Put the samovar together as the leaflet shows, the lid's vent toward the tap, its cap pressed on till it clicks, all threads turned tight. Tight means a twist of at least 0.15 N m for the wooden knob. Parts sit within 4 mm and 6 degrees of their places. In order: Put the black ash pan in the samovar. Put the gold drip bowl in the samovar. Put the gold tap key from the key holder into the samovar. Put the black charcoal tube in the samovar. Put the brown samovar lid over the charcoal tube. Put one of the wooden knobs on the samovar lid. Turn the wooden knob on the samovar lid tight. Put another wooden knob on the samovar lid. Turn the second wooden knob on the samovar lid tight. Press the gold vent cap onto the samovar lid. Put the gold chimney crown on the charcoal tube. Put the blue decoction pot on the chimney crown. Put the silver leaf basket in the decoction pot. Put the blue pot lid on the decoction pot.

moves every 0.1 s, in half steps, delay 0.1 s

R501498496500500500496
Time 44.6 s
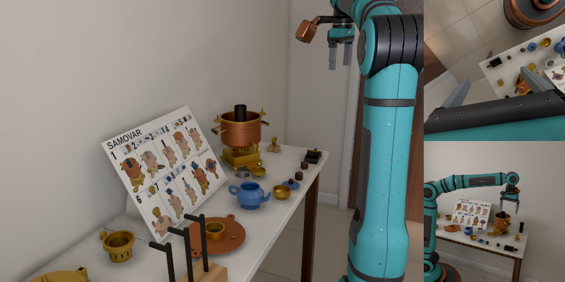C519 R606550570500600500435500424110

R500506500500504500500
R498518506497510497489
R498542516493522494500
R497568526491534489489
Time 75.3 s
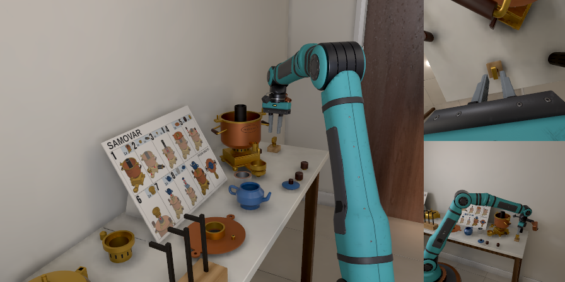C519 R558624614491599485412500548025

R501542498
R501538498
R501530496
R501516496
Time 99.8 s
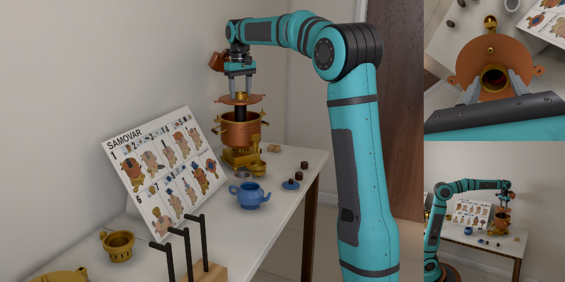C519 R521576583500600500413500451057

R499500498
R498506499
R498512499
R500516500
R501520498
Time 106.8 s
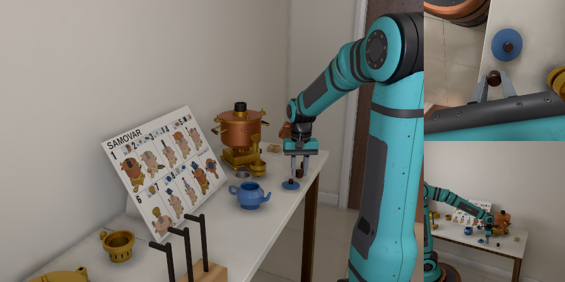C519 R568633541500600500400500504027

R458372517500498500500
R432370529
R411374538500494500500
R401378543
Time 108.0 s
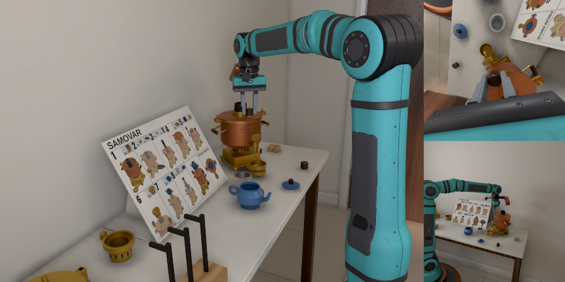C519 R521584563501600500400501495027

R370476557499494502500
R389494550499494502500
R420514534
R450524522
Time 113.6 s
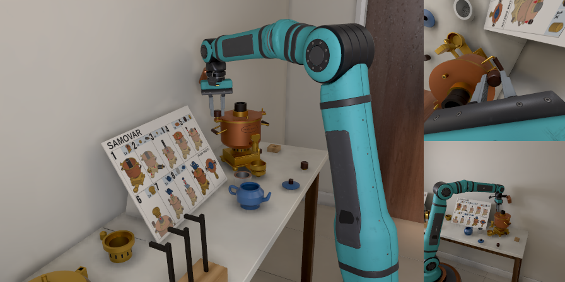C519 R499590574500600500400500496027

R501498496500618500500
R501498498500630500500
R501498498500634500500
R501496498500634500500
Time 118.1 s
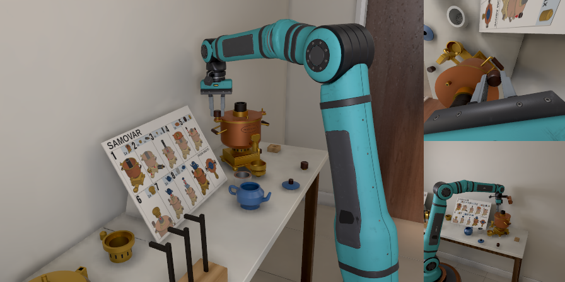C519 R499590574500600500407500536027

R501498498500634500500
R501496498500634500500
R501496498500636500500
R501496498500634500500
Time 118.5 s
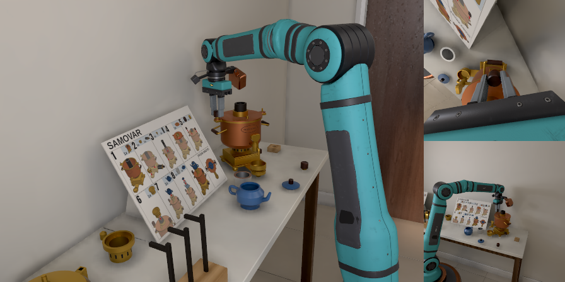C519 R499590574499600500458500591027

R501496498500634500500
R501496498500634500500
R501496498500636500500
R501496498500612500510
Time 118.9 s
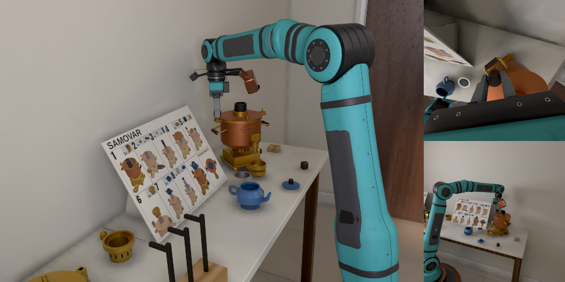C519 R499590574500600500533500595027

R501496498500572500508
hold
hold
R499498498500478500500
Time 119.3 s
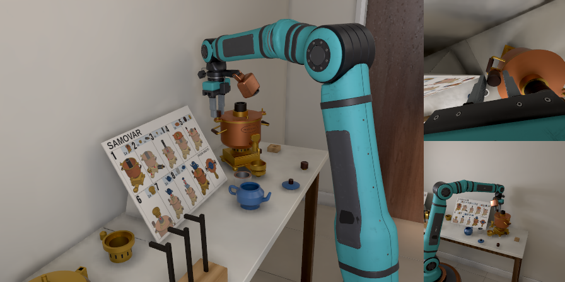C519 R499590574500600500560500580037

R499498498500436500500
R499498498500396500500
R501498496500372500500
R501496496500366500500
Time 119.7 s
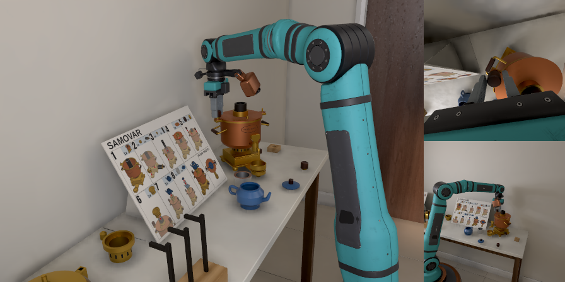C519 R499590574500600500528500596035

R501496496501364498500
R501496498502366499500
R501498498502366501500
R501498496502366501500
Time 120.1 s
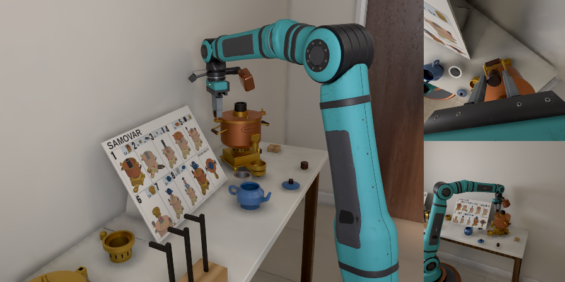C519 R499590574500600500445500584035

R501496496500366500500
R499496496500364500500
R499496498500364500500
R501498498500388500500
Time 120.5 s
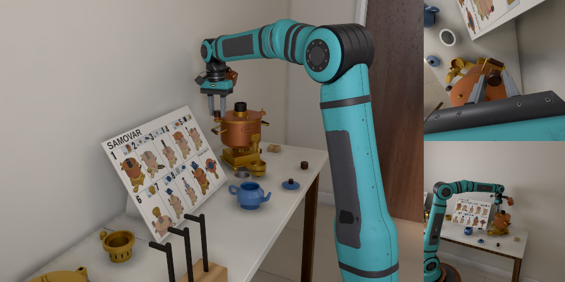C519 R499590574500600500405501531035

R501498498502430501500
hold
hold
R501496496499500502489
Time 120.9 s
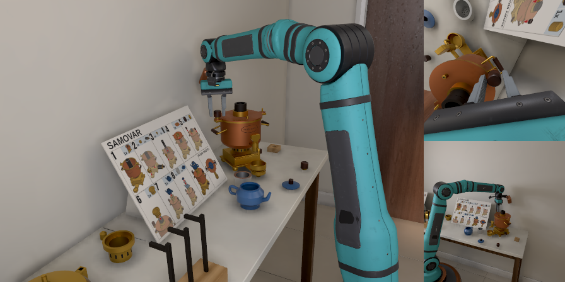C519 R499590574500600500400500491035

hold
hold
R501496498500500500500
R501496498500522500496
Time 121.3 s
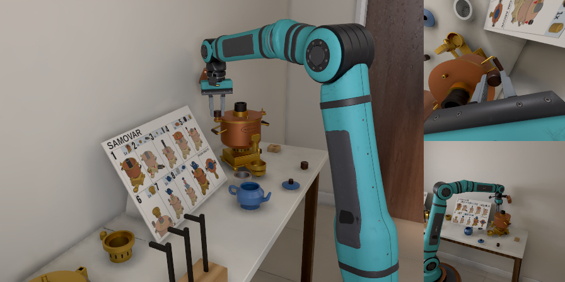C519 R499590574500600500400500492027

R501496498500564500500
R501496498500604500500
R501496498500626500500
R501496498500632500500
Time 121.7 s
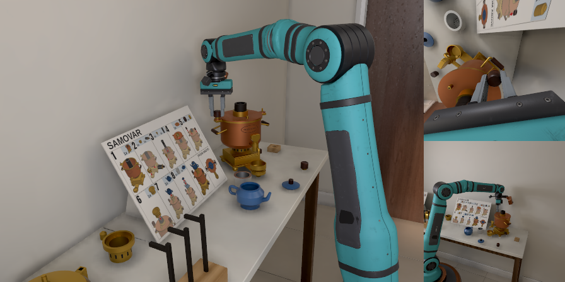C519 R499590574500600500407500536027

R501496498500634500500
R501496498500634500500
R501496498500634500500
R501496498500634500500
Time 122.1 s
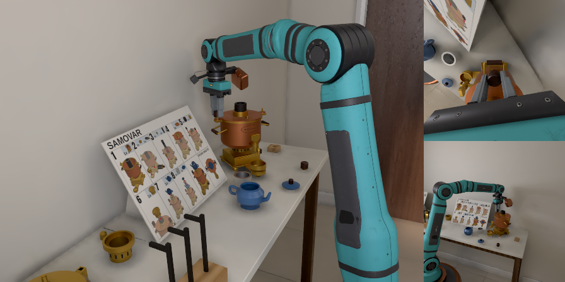C519 R499590574500600500458500591027

R501496498500634500500
R501496498500636500500
R501496498500636500500
R501496498500612500510
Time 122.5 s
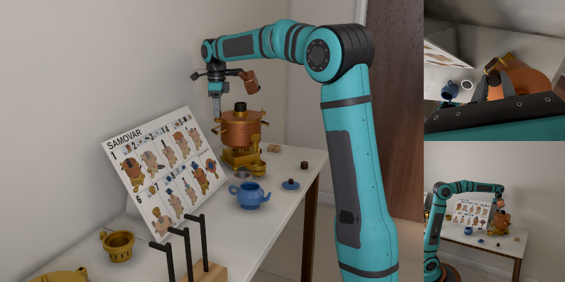C519 R499591574500600500542500591027

R501496498500570500508
hold
R499498498500508500500
R499498498500478500500
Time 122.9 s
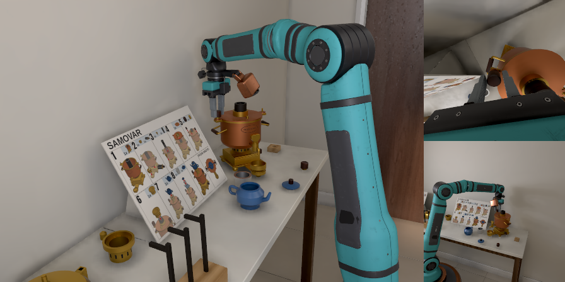C519 R499590574500600500560500580035

R499498496500436500500
R501496496500396500500
R501496496500374500500
R501496498500366500500
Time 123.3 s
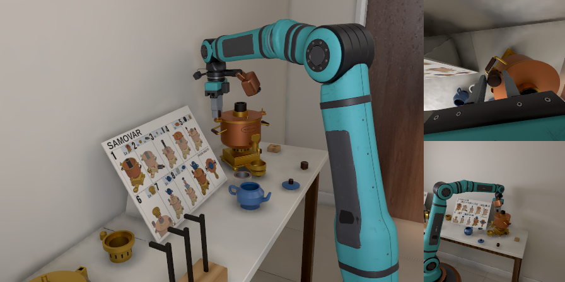C519 R499590574500600500519500598035

R501498498500366500500
R501498498502364501500
R501498496502366501500
R501496496502366501500
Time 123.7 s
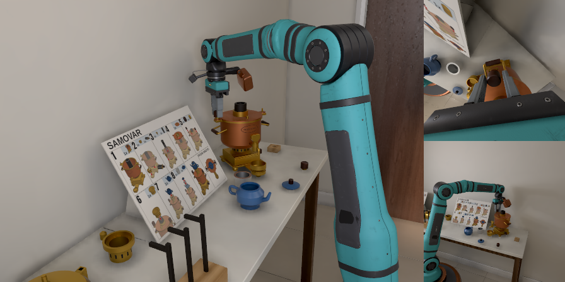C519 R499590574500600500438500578035

R501496496502366501500
R501496498500366500500
R501498498500364500500
R499498498500388500500
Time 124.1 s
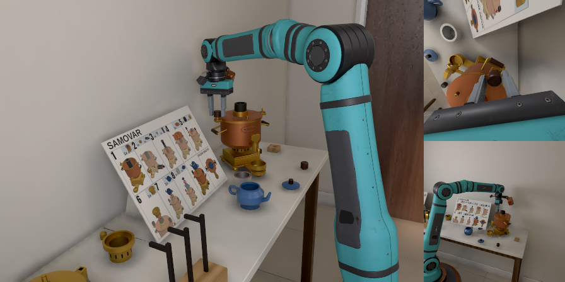C519 R499590574500600500403500522035

R499498498502428501500
hold
R501496496
hold
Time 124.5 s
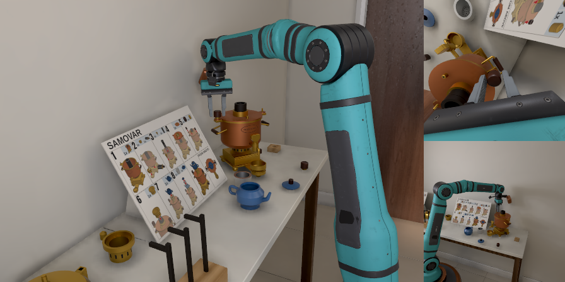C519 R499590574500600500400500491035

hold
R501496498500500500489
hold
hold
hold
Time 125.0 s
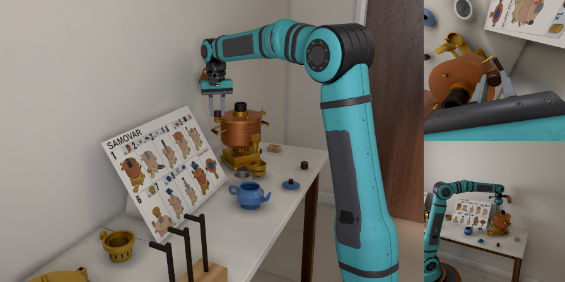C519 R499590574500600500400500491027

R501498498500508500500
R501498498500544500496
R501498498500584500500
R501498498500618500500
R501498498500630500500
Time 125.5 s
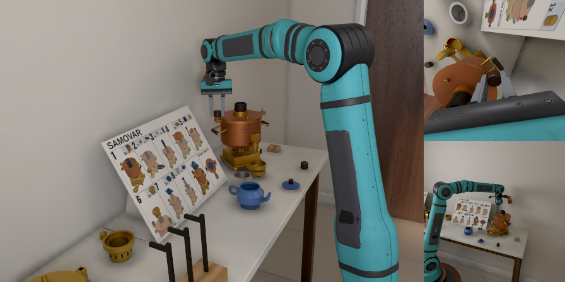C519 R499590574500600500402500518027

R501498498500634500500
R501496498500634500500
R501496498500634500500
R501496498500634500500
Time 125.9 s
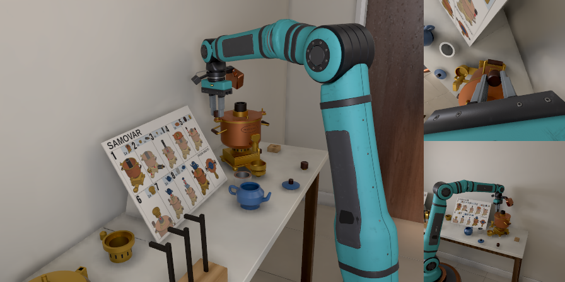C519 R499590574500600500441500581027

R501496498500634500500
R501496498500636500500
R501496498500636500500
R501496498500628500510
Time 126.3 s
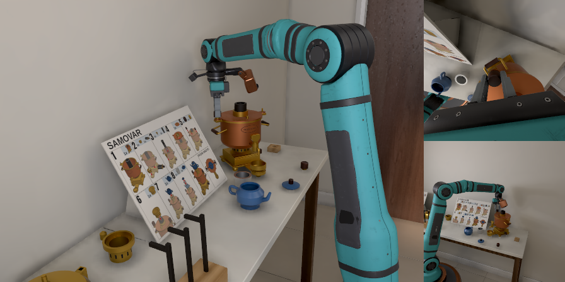C519 R499590574500600500514500599027

R501496498500592500508
R501496498500550500500
hold
R501498496500496500500
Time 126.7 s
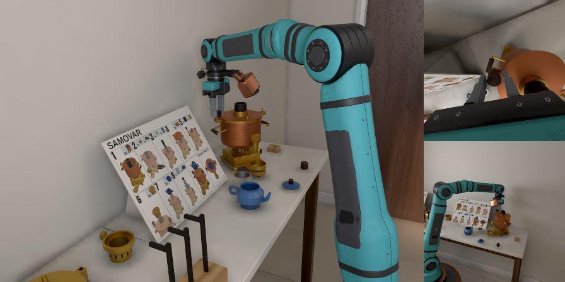C519 R499590574500600500560500580035

R501498496500458500500
R501498496500416500500
R499496498500382500500
R499496498500368500500
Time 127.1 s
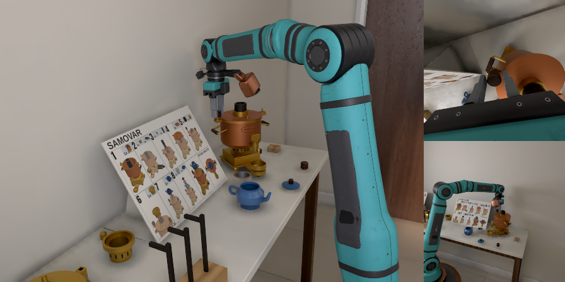C519 R499590574500600500537500593035

R499496498500364500500
R501498496502364501500
R501498496502366501500
R501498496502366501500
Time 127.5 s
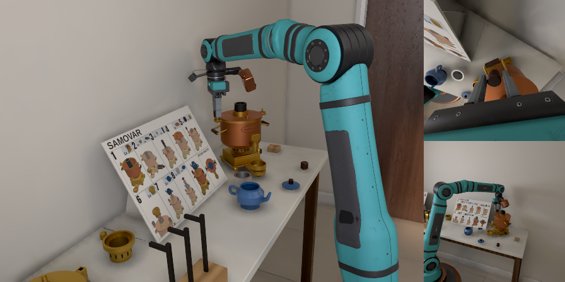C519 R499590574500600500462500593035

R501496498502366501500
R501496498500364500500
R501496498500366500500
R501498498500372500500
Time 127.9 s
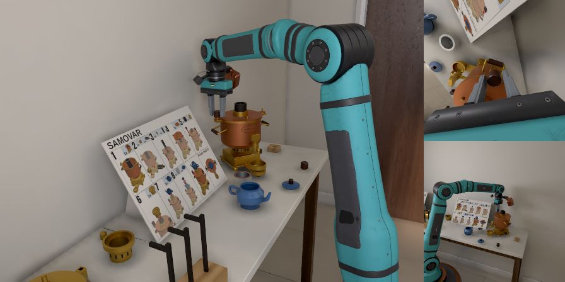C519 R499590574500600500408500540035

R501498498502408501500
hold
R501496496
R501496496500498500489
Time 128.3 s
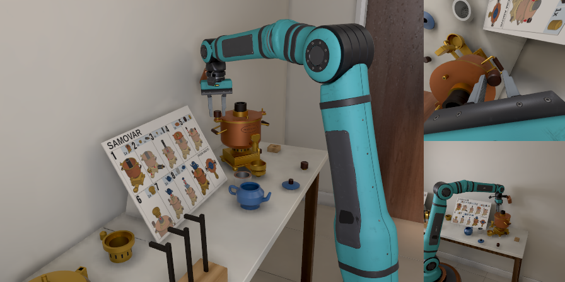C519 R499590574500600500400500492035

hold
R501498498500500500500
hold
R501498498500506500496
R501498498500542500500
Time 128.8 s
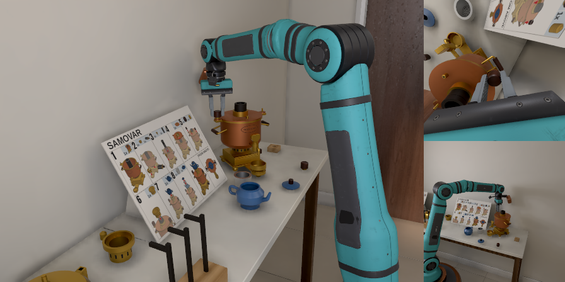C519 R499590574500600500400500492027

R501498498500584500500
R501498498500618500500
R501498498500632500500
R501498498500634500500
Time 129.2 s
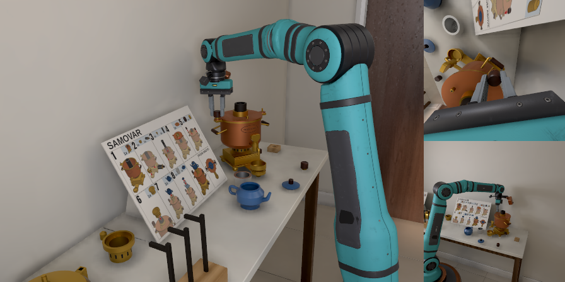C519 R499590574500600500411500545027

R501498498500634500500
R501498498500634500500
R501498498500634500500
R501498498500634500500
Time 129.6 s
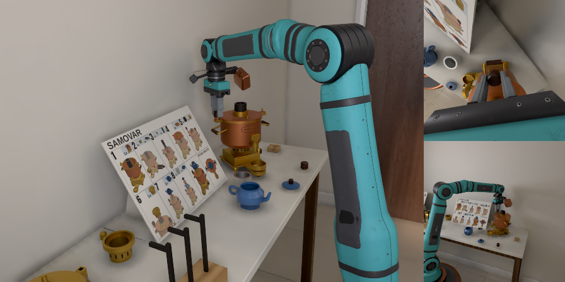C519 R499590574500600500467500594027

R501496498500634500500
R501496498500636500500
R501496498500628500510
R501496498500592500508
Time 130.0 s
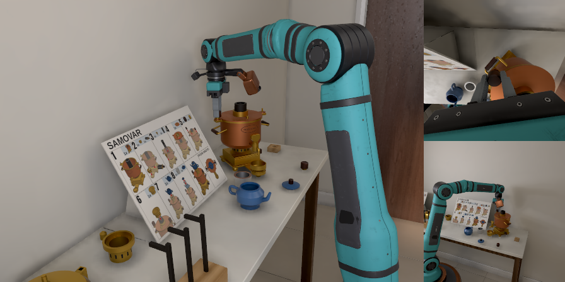C519 R499590574500600500541500591031

R501496498500550500500
hold
R499498498500496500500
R499498496500458500500
